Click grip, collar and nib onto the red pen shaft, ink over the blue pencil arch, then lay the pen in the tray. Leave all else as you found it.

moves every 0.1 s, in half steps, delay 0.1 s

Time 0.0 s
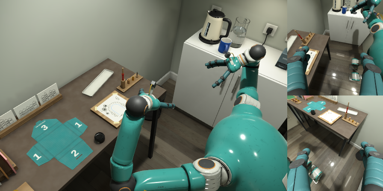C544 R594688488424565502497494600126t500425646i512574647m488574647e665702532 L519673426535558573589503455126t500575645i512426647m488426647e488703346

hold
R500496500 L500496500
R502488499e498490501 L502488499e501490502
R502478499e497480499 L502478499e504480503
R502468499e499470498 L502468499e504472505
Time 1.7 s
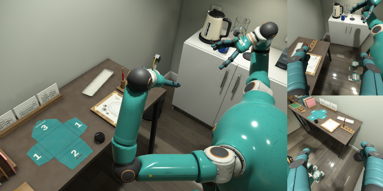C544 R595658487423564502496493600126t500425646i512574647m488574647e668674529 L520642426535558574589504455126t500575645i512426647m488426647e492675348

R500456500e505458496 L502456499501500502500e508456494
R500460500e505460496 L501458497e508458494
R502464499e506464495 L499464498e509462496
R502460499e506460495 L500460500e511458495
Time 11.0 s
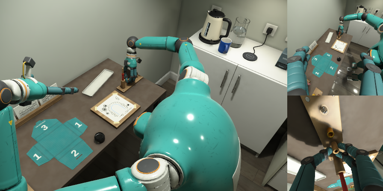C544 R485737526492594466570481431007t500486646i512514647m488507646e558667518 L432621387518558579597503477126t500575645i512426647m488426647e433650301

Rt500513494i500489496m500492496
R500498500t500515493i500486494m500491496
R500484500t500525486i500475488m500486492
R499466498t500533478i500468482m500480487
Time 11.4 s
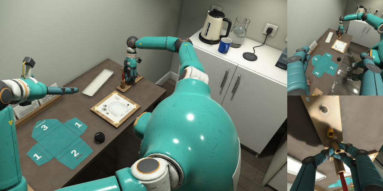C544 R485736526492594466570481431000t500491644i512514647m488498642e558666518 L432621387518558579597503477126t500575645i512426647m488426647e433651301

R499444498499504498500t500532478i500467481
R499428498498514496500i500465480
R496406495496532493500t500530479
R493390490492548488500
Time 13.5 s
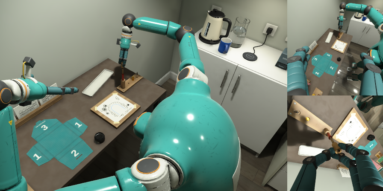C544 R476699518486594468507468405000t500492643i512515647m488495640e557651519 L432621386518558579597503477126t500575645i512426647m488426647e433650301

R500508500
R500510500
R500512500
R500510500
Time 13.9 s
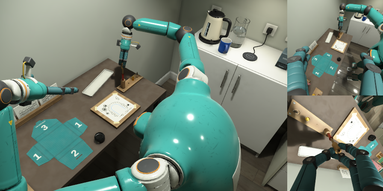C544 R476701518486594468507468405000t500492643i512515647m488495640e558651519 L432621386518558579597503477126t500575645i512426647m488426647e433650301

R500510500
R500510500
R500510500
R500510500
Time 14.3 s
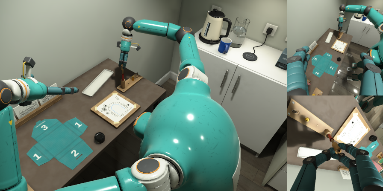C544 R476703518486594468507468405000t500492643i512515647m488495640e558652519 L432621386518558579597503477126t500575645i512426647m488426647e433650301

R500512500t500528482i500463477
R502512499
R502510499
R500510500
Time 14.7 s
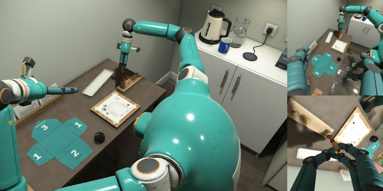C544 R476706518486594468507468405000t500492643i512515647m488495640e558653519 L432621387518558579597503477126t500575645i512426647m488426647e433650301

R499510498
R500510500
R500510500
R500510500
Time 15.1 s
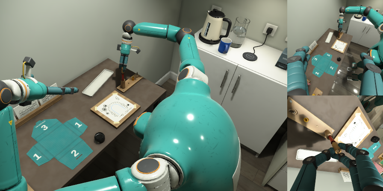C544 R476709518486594468507468405000t500492643i512515647m488495640e558654519 L432621386518558579597503477126t500575645i512426647m488426647e433650301

R500510500t500528483i500462476
R500512500
R500512500
R500510500
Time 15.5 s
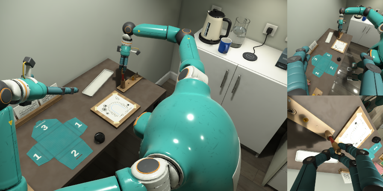C544 R476711517486593468507468405000t500492643i512515646m488495640e558655519 L432621386518558579597503477126t500575645i512426647m488426647e433650301

R500514500
R501516502
R503518501
hold
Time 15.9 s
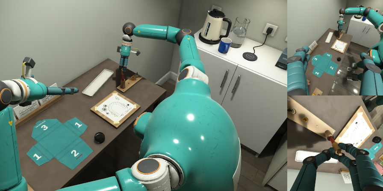C544 R476712518485594468507468405000t500492643i512515646m488495640e558655519 L432621386518558580597503477126t500575645i512426647m488426647e433651301

Ri500461475m500485490
hold
hold
R500500500
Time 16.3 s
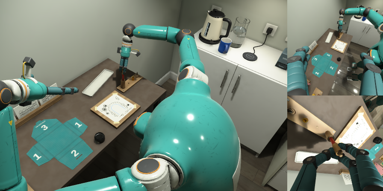C544 R476713517485594468507468405000t500492643i512515646m488495640e558655519 L432621386518558579597503476126t500575645i512426647m488426647e433651301

hold
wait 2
Rt500520489i500471484m500489492
R500502500t500506498i500491497m500497498
R500504500t500499500i500501500m500501500
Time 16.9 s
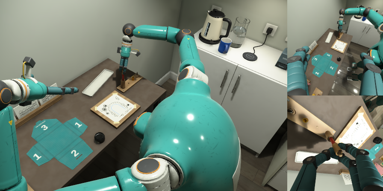C544 R476712518486594468507468405000t500491644i512515647m488495641e558655519 L432621386518558579597503477126t500575645i512426647m488426647e433650301

Rt500497500i500502500m500503500
Rt500496500i500502500m500503500
Rt500495500i500503500m500506501
Rt500486501i500512499m500522504
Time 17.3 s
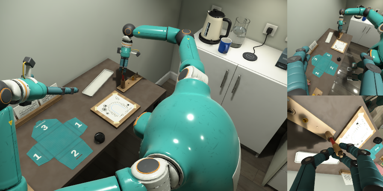C544 R476713518486594468507468405003t500488644i512518647m488498641e558656519 L432621387518558579597503477126t500575645i512426647m488426647e433650301

R500500500t500486501m500525505
Rt500489501i500506500m500521504
Ri500501500m500512502
Rm500506501
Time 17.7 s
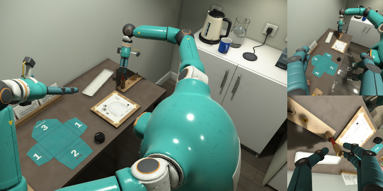C544 R476713518486594468507468405034t500474645i512528647m488522646e558656519 L432621386518558579597503477126t500575645i512426647m488426647e433650301

Rt500499500
Rt500499500m500502500
R500498500
R500496500m500501500
R500490500
R500482500
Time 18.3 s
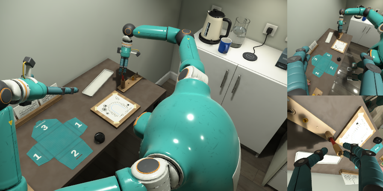C544 R476712518486594468507468405038t500472645i512527647m488526646e558655519 L432621386518558579597503477126t500575645i512426647m488426647e433650301

R500466500
R505452506
R528450531504496503500
R549468554506490508500
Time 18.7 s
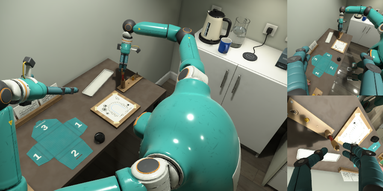C544 R477706518486594468507468405038t500472645i512527647m488526646e558653519 L432621386518558579597503477126t500575645i512426647m488426647e433650301

R557522561508486512500
R549574554511484513500
R535596541511484513500
R524592526508486512500
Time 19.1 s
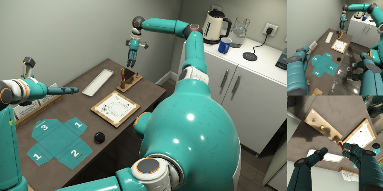C544 R488710530481594472518475405038t500472645i512527647m488526646e568647517 L433621386518558580597503476126t500575645i512426647m488426647e433651301

R517572516506490508500
R510548511504494505500
R505526506
hold
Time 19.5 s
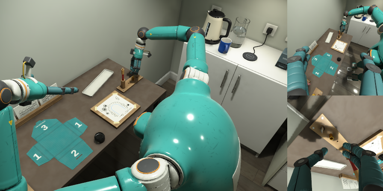C544 R492726535477594474528481406038t500472645i512527647m488526646e570651517 L432621386518558579597503477126t500575645i512426647m488426647e433650301

hold
R500502500
R499516498t500504500i500495500m500496500
R498532496
R499542498500502500500t500504500i500495500m500496500
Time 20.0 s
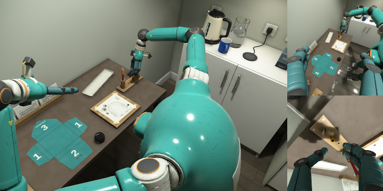C544 R492729534477594474527481406034t500474645i512525647m488525646e570653517 L432621386518558579597503477126t500575645i512426647m488426647e433650301

R497544499t500504500i500495500m500496500
R497538499t500504500i500495500m500496500
R500528500t500504500i500495500m500496500
R500514500t500504500i500495500m500496500
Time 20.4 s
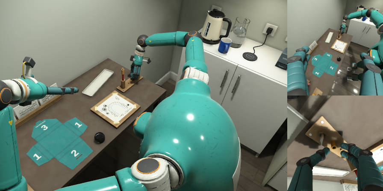C544 R491737534476594474527481406025t500478645i512520647m488521646e569657518 L432621387518558579597503477126t500575645i512426647m488426647e433650301

R500504500t500504500i500495500m500496500
Rt500504500i500495500m500496500
Rt500504500i500495500m500496500
Rt500504500i500495500m500496500
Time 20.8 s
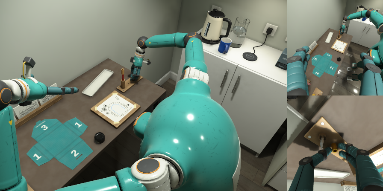C544 R491739534476594474527481405015t500483645i512514647m488516646e569658518 L432621386518558579597503477126t500575645i512426647m488426647e433650301

Rt500504500i500495500m500496500
Rt500499500i500499500m500496500
Rt500499500m500496500
Rm500496500
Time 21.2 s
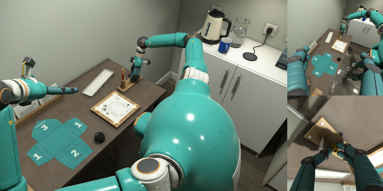C544 R491739534476594475527481405009t500485646i512511647m488511646e569658518 L432621386518558579597503477126t500575645i512426647m488426647e433650301

Rm500496500
R500498500m500496500
R500484500m500496500
R499464498t500511496i500491496m500494497
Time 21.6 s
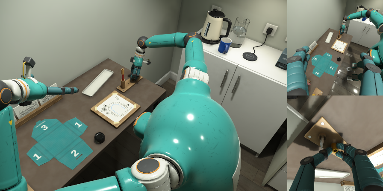C544 R491739534476594475527481405008t500484646i512512647m488507646e569658518 L432621387518558579597503477126t500575645i512426647m488426647e433650301

R496442495500502500500t500524488i500480491m500484491
R493426490496504497500t500534478i500471484m500476485
R482410477493506495500t500533477i500468481m500479486
R473398468489510492500t500530479i500464479m500483489
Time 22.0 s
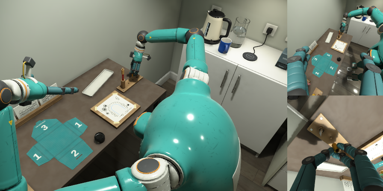C544 R490727533477594474525480405000t500491643i512512647m488496641e570652517 L432621386518558579597503476126t500575645i512426647m488426647e433650301

R471396463487514491500t500529481i500464478
R469402464487514491500
R465426461489512492500i500463477
R464454458490510494500
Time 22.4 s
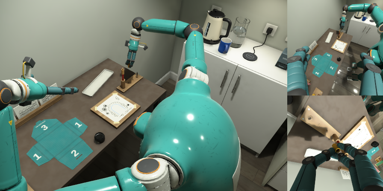C544 R483702525481593468513470406000t500492642i512513647m488495640e565647518 L432621386518558579597503476126t500575645i512426647m488426647e433650301

R468482462493508495500
R474500470494506496500
R485504483
hold
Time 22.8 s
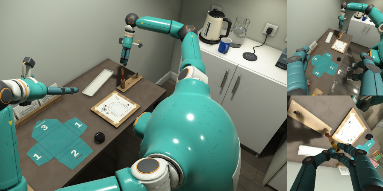C544 R477698517482592465507465406000t500492642i512513647m488495640e560650518 L432621386518558579597503477126t500575645i512426647m488426647e433650301

Rt500528482i500463476
hold
hold
R499506503495500498500
R495510504491500495500
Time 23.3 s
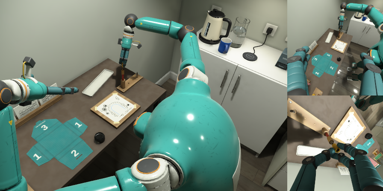C544 R477699517482592464507465407000t500492642i512512647m488494640e560650519 L432621386518558579597503476126t500575645i512426647m488426647e433650301

R495510503491500495500
R498508501
R502508499
R502508499t500527483i500462475
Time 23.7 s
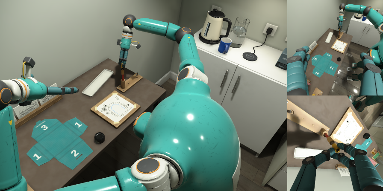C544 R476700517485590459506460409000t500492642i512512647m488494640e557653519 L432621387518558579597503477126t500575645i512426647m488426647e433650301

R500508500
R500510500
R501512502
R501510502
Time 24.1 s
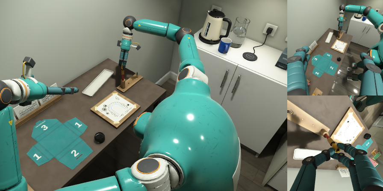C544 R476703517485590459506460409000t500492642i512512647m488494640e557654519 L432621387518558579597503477126t500575645i512426647m488426647e433650301

R500510500
R500510500
R500514500
R500518500
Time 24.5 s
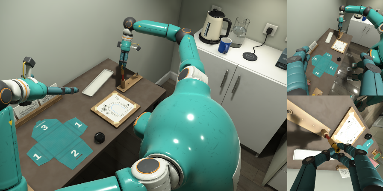C544 R476704517484590459506460409000t500492642i512512647m488494640e557654519 L432621386518558580597503477126t500575645i512426647m488426647e433650301

R500520500
R500522500t500526485i500461474
R502522499
R502518499t500529480i500465480
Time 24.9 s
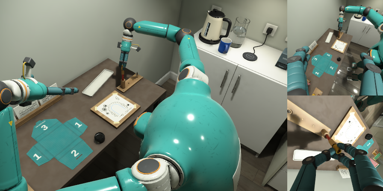C544 R476705517484590459507460409000t500493641i512513647m488494640e557655519 L432621386518558580597503477126t500575645i512426647m488426647e433651301

hold
hold
R500508500t500523485i500468483m500487492
R500500500t500509495i500485494m500494497
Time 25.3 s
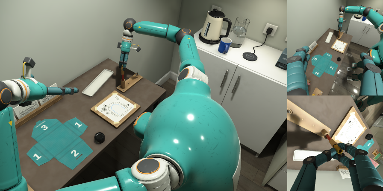C544 R476706518484590459506460409000t500496640i512515648m488494640e557655519 L432621386518558579597503476126t500575645i512426647m488426647e433651301

R499500498t500498501i500499500m500501500
R501500497502500499500t500497500i500501499m500502500
R501498497507500496500t500497500i500502499m500503500
R499492498513502496500t500497500i500503499m500504500
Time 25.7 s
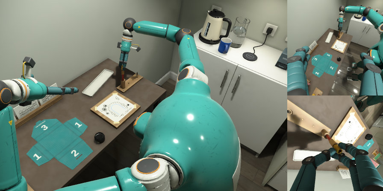C544 R476705517485591460506461408000t500492641i512517648m488496640e557654519 L432621387518558579597503476126t500575645i512426647m488426647e433650301

R497488499515500495500t500494502i500503499m500515504
R499488498517500494500t500492503i500502499m500519506
R499490498516500492500t500492503i500500499m500518506
R499490498516500492500t500495502
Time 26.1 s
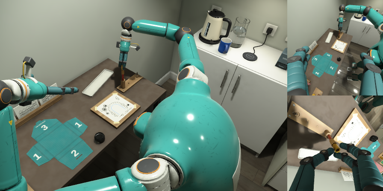C544 R476703517489595472504472404012t500486643i512520647m488510644e556652519 L432621386518558579597503477126t500575645i512426647m488426647e433650301

R499490498516500492500t500497502i500499500m500505502
R499488498517500494500t500498501i500499500m500503501
R499490498517500494500
R499490498516500492500
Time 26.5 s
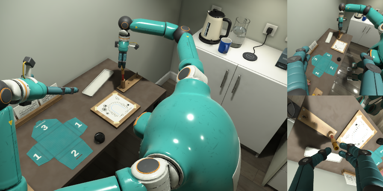C544 R476700517495599485503485401019t500482645i512519647m488517646e554651519 L432621386518558579597503477126t500575645i512426647m488426647e433650301

R498490496516500492500
R498490496514500493500
R505494493513500494500
R510496488509500496500
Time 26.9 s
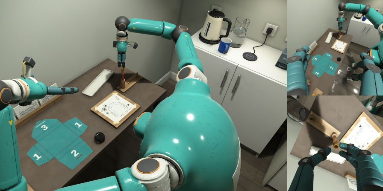C544 R476698517499600495503495400020t500481645i512518647m488518647e551650519 L432621386518558579597503477126t500575645i512426647m488426647e433650301

R507498492
hold
hold
hold
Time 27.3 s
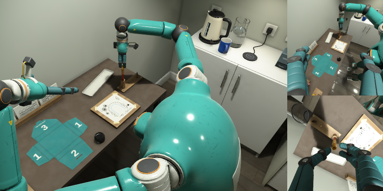C544 R477698516501600499503499400020t500481645i512518647m488518647e551650519 L432621386518558579597503476126t500575645i512426647m488426647e433650301

hold
Rt500504500i500495500m500495500
hold
Rt500504500i500495500m500495500
Rt500504500i500495500m500495500
Rt500504500i500495500m500495500
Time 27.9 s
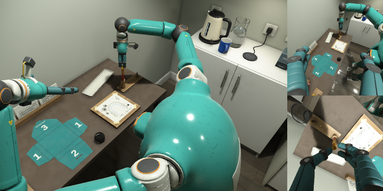C544 R477698516501600499503499400012t500485645i512514647m488513647e551650519 L432621386518558579597503477126t500575645i512426647m488426647e433650301

Rt500504500i500495500m500495500
Rt500504501i500494500m500495500
Rt500504501i500494500m500495500
Rt500505500
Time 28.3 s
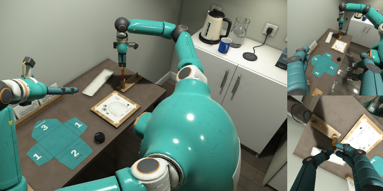C544 R477698516501600499503499400000t500490646i512508647m488507647e551650519 L432621386518558579597503477126t500575645i512426647m488426647e433650301

Rt500503499i500497499m500497499
Rt500508496i500494497m500493497
Rt500512494i500490496m500490496
Rt500513494i500490496m500490496
R500502500t500505498i500496499m500496499
Rt500501500i500499500m500499500
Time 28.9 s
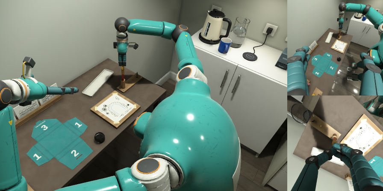C544 R477698516501600499503499400000t500496644i512502646m488502646e551650519 L432621386518558579597503477126t500575645i512426647m488426647e433650301

R500504500t500501500i500500499m500500499
R500506500t500501500i500500499m500500499
R500508500
R500512500t500502499i500498499m500498499
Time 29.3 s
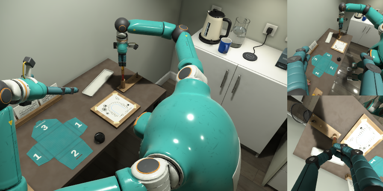C544 R477698516501600499503499400000t500495645i512504646m488504646e552650519 L432621386518558580597503477126t500575645i512426647m488426647e433650301

R500514500t500504498i500495498m500496498
R502518499t500508496i500492497m500492497
R502520499t500503499i500494498m500494498
R502524499t500502500i500495499m500495499
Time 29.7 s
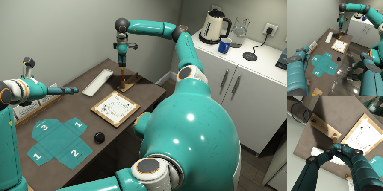C544 R477699516501600500503500400000t500497643i512503646m488504646e552650519 L433621386518558580597503477126t500575645i512426647m488426647e433651301

R502528499
R502528499
R502532499
R502534499
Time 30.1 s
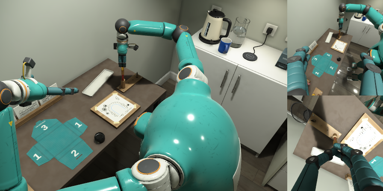C544 R477699516500600500503500400000t500498643i512504647m488504647e552650519 L433621386518558580597503477126t500575645i512426647m488426647e433651301

Ri500495498
R502534499498498496500
hold
hold
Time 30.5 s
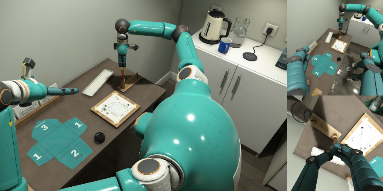C544 R477699516500600500503500400000t500498642i512504647m488504647e552650519 L433622386518558580597503477126t500575645i512426647m488426647e433651301

R502514499t500499501i500497498m500497498
R501494502t500490503i500506500m500506500
R503476505498504501500t500481503i500516500m500515500
R508462512499512503500t500480502i500519500m500518500
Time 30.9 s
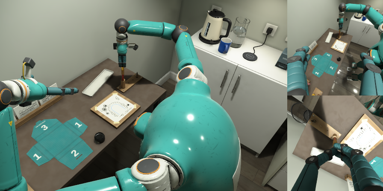C544 R477699516502600500503500400000t500496643i512504646m488505646e551650519 L432622387518558579597502477126t500575645i512426647m488426647e433651301

R523468524497528508500i500514500m500514500
R535484539495542512500
R540508550494550514500
R539532552494556516500
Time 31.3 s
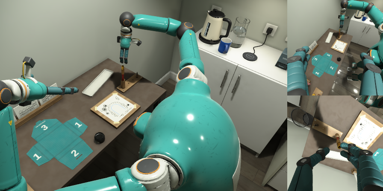C544 R483693522494600497479496402029t500476645i512522647m488522647e563642517 L433621386518558580597503476126t500575645i512426647m488426647e433650301

R539552552494560516500
R539566548494560516500
R538578546494558516500
R535582545494556516500
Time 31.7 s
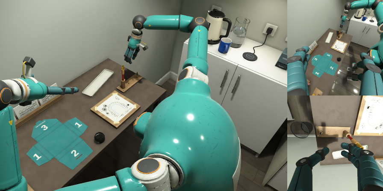C544 R491706534481598499438487422030t500476645i512523647m488523647e574633513 L433621386518558580597503476126t500575645i512426647m488426647e433650301

R532576542495552513500
R527566536495544513500
R519550526496532511500
R515534517498522505500
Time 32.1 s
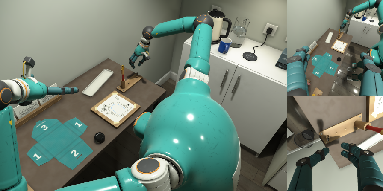C544 R498722542472596503416477451030t500476645i512523647m488523647e576632512 L432621387518558580597503477126t500575645i512426647m488426647e433650301

R508518507499512503500
hold
hold
R498516501502504499500t500504500i500496500m500496500
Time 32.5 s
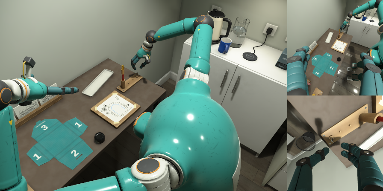C544 R499725544470595505413475458030t500476645i512523647m488523647e576632512 L432621386518558580597503477126t500575645i512426647m488426647e433650301

R498532501502506499500t500505500i500495500m500495500
R500544500500506500500t500505500i500495500m500495500
R500542500t500505500i500495500m500495500
R498536501500502500500t500505500i500495500m500495500
